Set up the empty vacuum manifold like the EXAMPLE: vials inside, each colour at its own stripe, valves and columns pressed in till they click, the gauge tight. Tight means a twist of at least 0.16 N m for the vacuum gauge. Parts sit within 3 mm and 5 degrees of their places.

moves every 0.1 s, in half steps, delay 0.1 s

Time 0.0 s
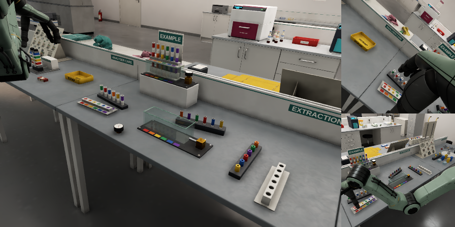C528 R353562523500600500552500586115t519487648i527625649m505626650r484626645e369565440

hold
B503500496
B510500485
B520499471
R509502506 B529499459
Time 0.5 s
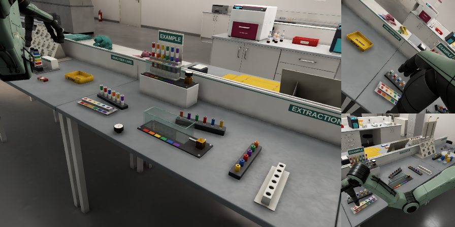C528 R359561526501600501554499584115t519487648i527625649m505626650r484626645e371565442

B535499452
R507502504 B537498447
B538498445
B535498451
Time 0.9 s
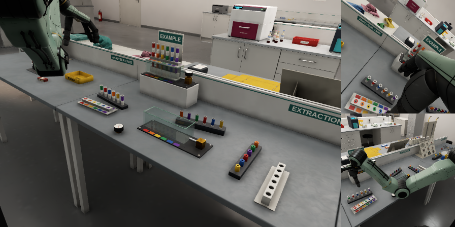C528 R397562544500600500567500575115t519487648i527625649m505626650r484626645e394565457

B529499460
B521499471
B512500484
R491498496
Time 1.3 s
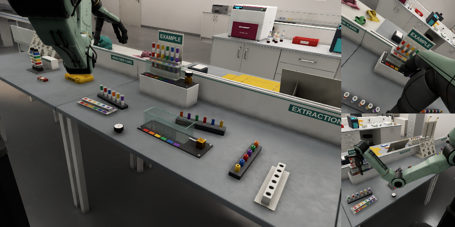C528 R426562552500600500574500567115t519487648i527625649m505626650r484626645e415565467

hold
hold
hold
hold
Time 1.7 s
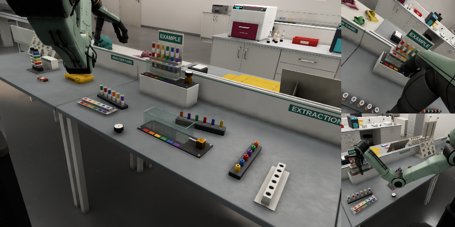C528 R425562551500600500574500567115t519487648i527625649m505626650r484626645e416565468

R502500500
hold
hold
hold
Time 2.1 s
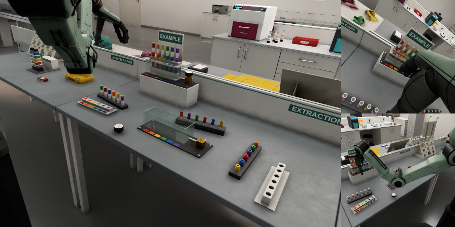C528 R425562552500600500575500567115t519487648i527625649m505626650r484626645e416565468

hold
Rm500499500
Ri498500500m500482500r500490501
Ri495500500m500452485r500456495
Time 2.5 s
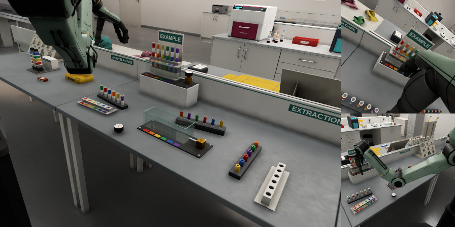C528 R425562552500600500575500567115t519487648i527625649m505624650r484626645e416565468

Ri493500499m502437458r502427464
Rm503451445r503440441
Rm503478459r503472448
Rr501496472
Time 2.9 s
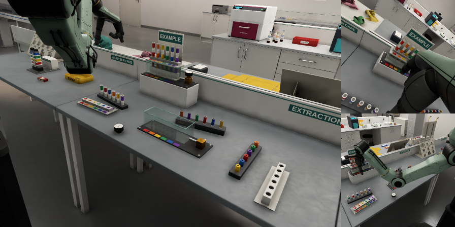C528 R425562552500600500575500567084t519487647i520625648m508555600r486549598e416565468

Rm500499494r500500490
Rr500500495
hold
R502506498t500503501i500491502r500500499
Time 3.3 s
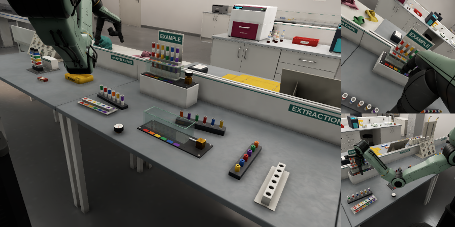C528 R425562552500600500575500567083t520487647i520625648m508552590r487548580e416565468

R509520496t500506501i500487502
R522534490t500509501i500486501
R545542481t500510500i500489500
R563542472500502500500t500510500i500490500
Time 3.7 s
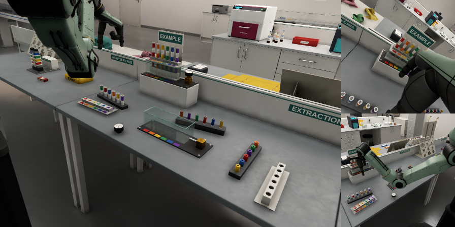C528 R429567550500600500574500567067t520495649i520610650m508552589r487548580e418568466

R581540466t500510500i500490500
R590536462t500510500i500490500
R592534460t500511500i500490500
R592530460500502500500t500511500i500489500
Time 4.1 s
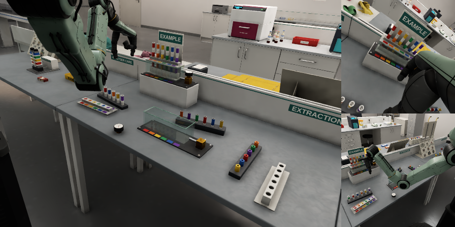C528 R447576542500600500575500566048t520508649i520597650m508552589r487548580e427578458

R594528461t500511500i500489500
R595526459t500510500i500489500
R595526459t500510500i501489500
R595526459500502500500t500510500i500495500
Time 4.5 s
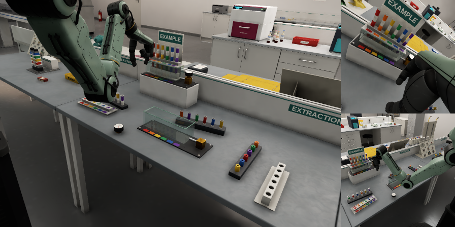C528 R468582533500600500576500566027t520521649i520583650m508552589r487548580e438585450

R595526459t500510500i500496500
R594526461t500501499i500496499
R594526461t501511497i502485496m500500498r500500498
R594526461500502500500t500501500i499500500m500500501r500501500
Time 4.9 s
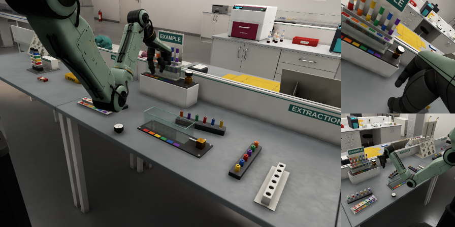C528 R489588524499600500576500565015t520530648i521576650m508552589r487548580e448589442

R593528458t499502501i499505501m500500501r500500501
R592530460500502498500t499497501i499505501r500500501
R592532460t501511497i502490497m500500497r500500498
R592534460t500502500i500501500m500500499r500500499
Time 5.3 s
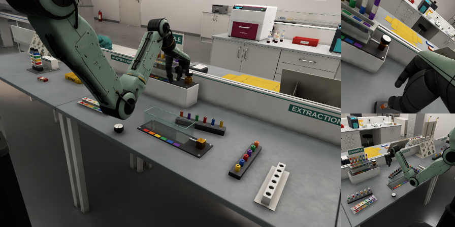C528 R510594515500600500577500564012t520533648i521576649m508552590r487548580e456591435

R592538460500502500500t500507499i500497499m500500499r500500499
R590542462t499496502i498507502m500500502r500500501
R585546463500502498500
R579552465i499505501r500500501
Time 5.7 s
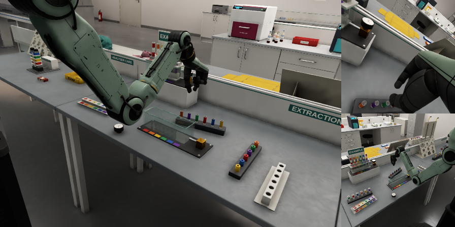C528 R530603506499600500577501563007t520538648i521575649m508552589r487549579e464592428

R570558470t500498500
R554562477500502498500
R534562485
R516554493
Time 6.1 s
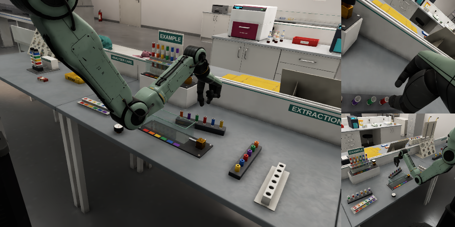C528 R544616500499600500578501563011t519535649i521578650m508553590r487549580e468593423

R504540499
R500524500
R498512500
hold
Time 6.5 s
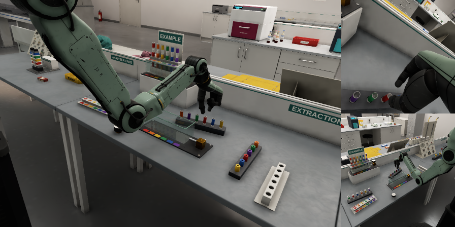C528 R545624500500600500578500563011t519535649i521578650m508553590r487549580e466594421

hold
hold
R498514500
R498528498
R498538498498500500500
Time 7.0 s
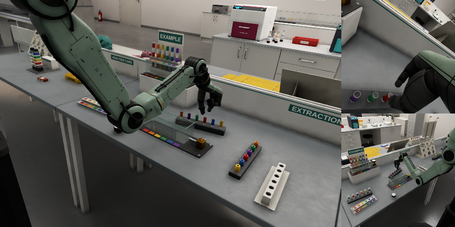C528 R545626500500600500578500563011t519535649i521578650m508553590r487549580e466595420

R500540498t500502500
R500530500t500505500i500497500
R500518500
Rt500505500i500496500
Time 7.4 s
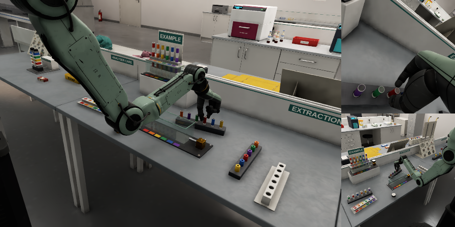C528 R545634499500600499578501563009t519536649i521577650m508552590r487549580e464596419

Rt500504500i500496500
Rt500504500i500496500
Rt500504500i500496500
Rt500499500i500500501
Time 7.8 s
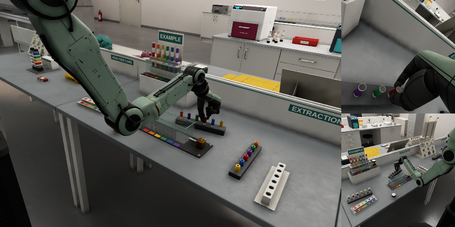C528 R545634499500600499578500563002t519542649i521572650m508552590r487549580e464596419

Rt500502499i500498499m500500498r500500499
R500496500m500500497r500500497
R500490500t501505499i501496499m500500496
R500482500m500500496r500500497
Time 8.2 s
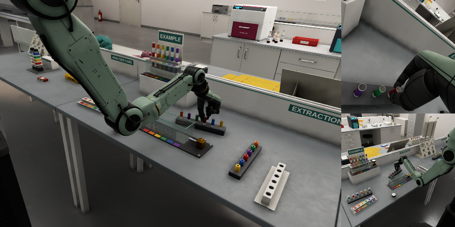C528 R545634499500600499578500563001t519542649i521572650m508553588r487549578e464596419

R500474500
R500466500t500503499r500501498
R500460498
R507450495
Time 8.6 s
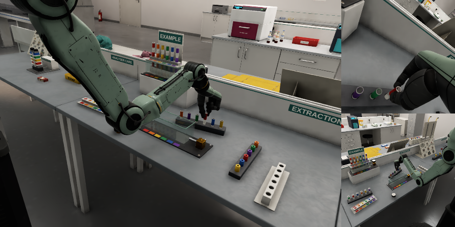C528 R545629499500600499578500562000t520543649i522572650m508553584r487549575e465595419

R513442484
R530440463
R546442444
R560452429
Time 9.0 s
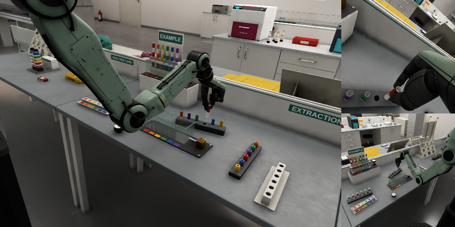C528 R548617495501600499578500563000t519543648i522571650m508553584r487550574e469594420

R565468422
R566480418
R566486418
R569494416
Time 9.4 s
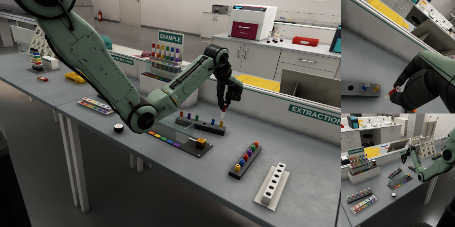C528 R562609478500600500578500563000t519543648i522571650m508553584r487550574e477591415

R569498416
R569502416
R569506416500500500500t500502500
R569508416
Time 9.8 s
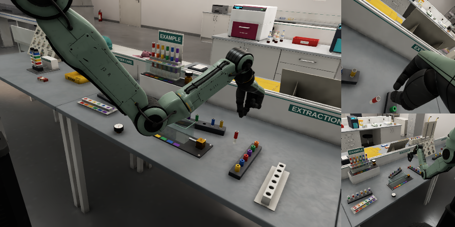C528 R577608459500600500578500563000t520545648i522568650m508553584r487550574e485589408

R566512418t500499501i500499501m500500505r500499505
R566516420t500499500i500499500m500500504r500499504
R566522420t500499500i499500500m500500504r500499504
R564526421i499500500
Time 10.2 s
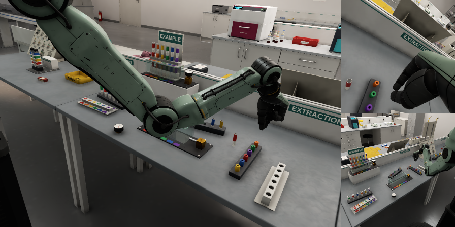C528 R592611441499600500578501563000t520545648i522568650m508552588r487549578e494584401

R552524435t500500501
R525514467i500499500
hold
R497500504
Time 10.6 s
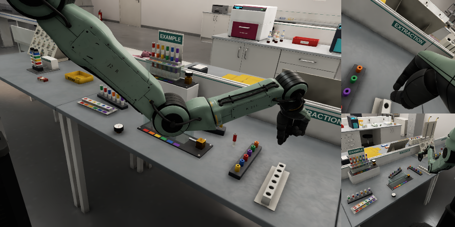C528 R603615427499600500578501563000t520545649i522568650m508552589r487548580e500579395

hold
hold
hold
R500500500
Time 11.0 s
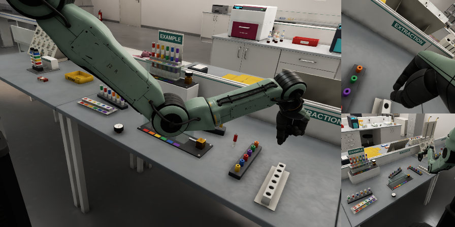C528 R603615428500600500578500563000t520545649i522567650m508552589r487548580e500580395

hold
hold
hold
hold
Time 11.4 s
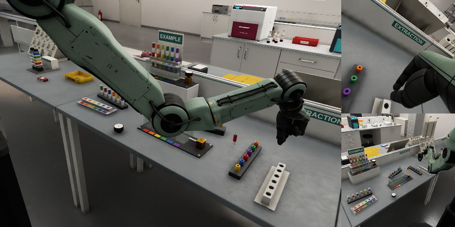C528 R603615428500600500578500563000t520545649i522567650m508552589r487548580e500580395

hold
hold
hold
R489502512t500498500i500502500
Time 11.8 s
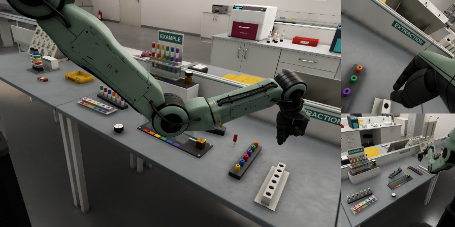C528 R603616428500600500578500563000t520545649i522567650m508552589r487548580e500580395

R478504526t500494500i499505500
R464500544t500491500i499509500
R456496556t500491500i499509500
R445498566
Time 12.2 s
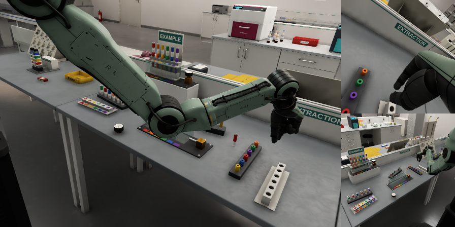C528 R599616433500600500578500563003t519540649i521572650m508552589r487548580e497582397

R440498573
R439500575
R439506575
R442514572
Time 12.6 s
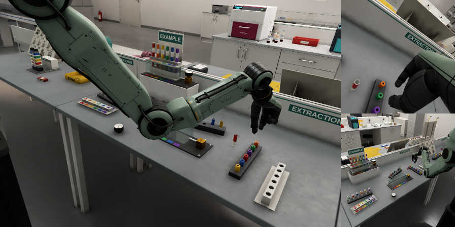C528 R586615449500600500578500563012t519535649i521578650m508553589r487548580e488588403

R448522563
R462534545
R478540526502500500500
R489538512
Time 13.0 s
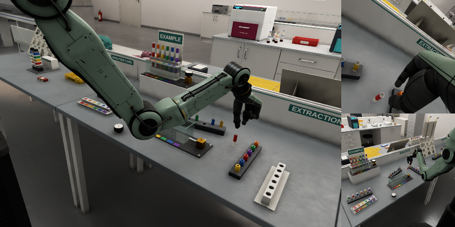C528 R575620462500600499578500562012t519534649i521578650m508553589r487548580e480592408

R497528504
R500516500
hold
hold
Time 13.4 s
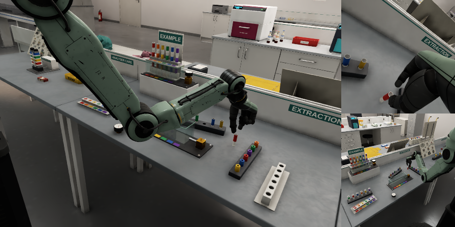C528 R574627464500600500578500563012t519534649i521578650m508553589r487548580e478593407

hold
R500510498
R500522498
R498534500
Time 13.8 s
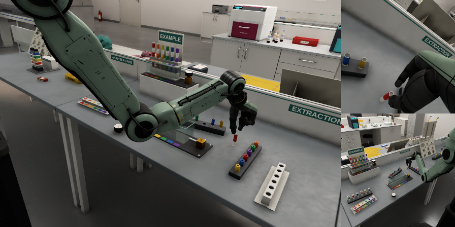C528 R574628464500600500578500563012t519534649i521578650m508553589r487548580e478593407

R500538500t500503500i500498500
R500530500t500507500i500495500
R500516500
Rt500506500i501495500
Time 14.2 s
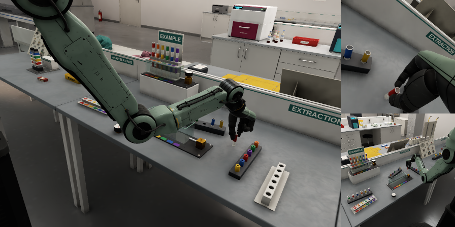C528 R574635464500600500578500563006t519539649i521575650m508552589r487548580e476594407

R500502500t500505500i501495500
Ri501495500
Rt500503499i500497499m500500499r500500499
Rm500500497r500501497
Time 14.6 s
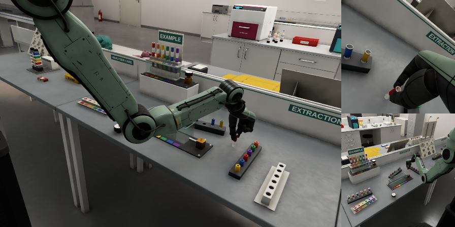C528 R574636464500600500578500563000t519542650i522571651m508552589r487548580e476594407

Rm500500496
R500494500r500501497
R498488500m500500498r500500498
R500478500
R500470500
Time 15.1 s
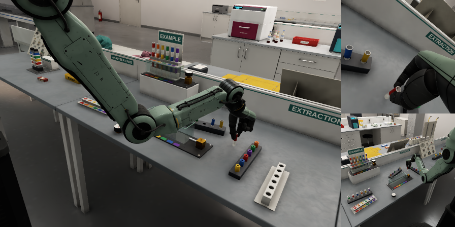C528 R574634464500600500578500563000t519542649i521571650m508553585r487549576e476594407

R505462495
R513458486
R525454468
R537456453
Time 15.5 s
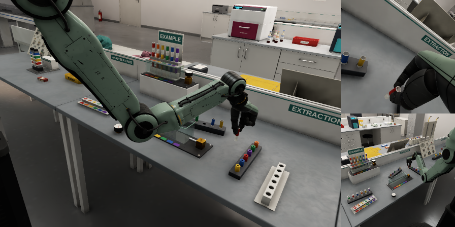C528 R575627462500600500578500563000t519542649i521571650m508553585r487549575e478593407

R549460441
R555466434
R556476430
R558482428
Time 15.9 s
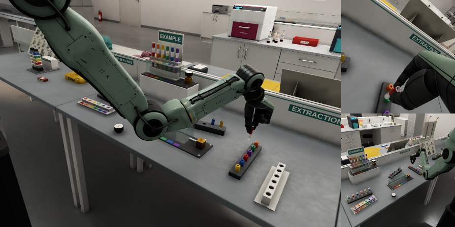C528 R585618450500600500578500563000t519542649i521571650m508553585r487549575e487589403

R558486426
R558492426
R555502432
R550512437
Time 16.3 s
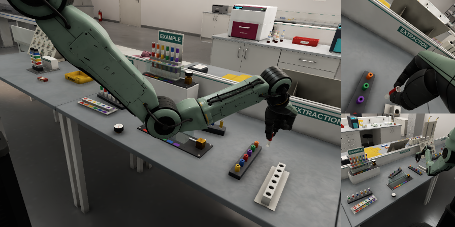C528 R598615434500600500578500563000t519542649i521571650m508553585r487549575e496583397

R539524453
R525532470
R511532486
R503526496
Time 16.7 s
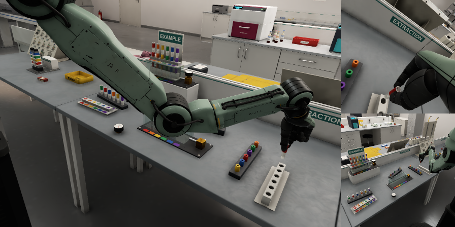C528 R606620423499600500578500563000t519542649i521571650m508553585r487549575e502578392

R498514500
hold
R500500500
hold
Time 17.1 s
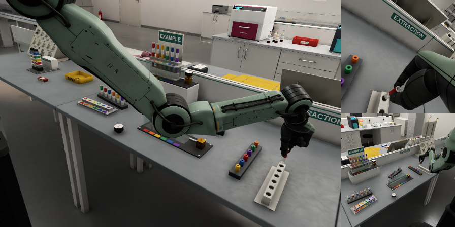C528 R607623422500600500578500563000t519542649i521571650m508553585r487549575e501579392

hold
R500506498502500498500
R501514496504500499500
R499516496
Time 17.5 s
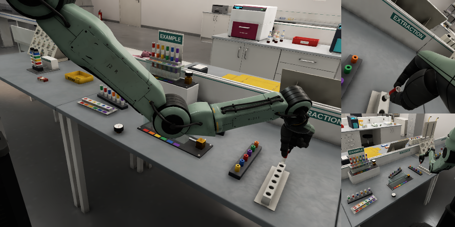C528 R607625422501600501578499563000t519542649i521571650m508553585r487549575e501579392

R500514500
R500518502
R500522502
R498524500
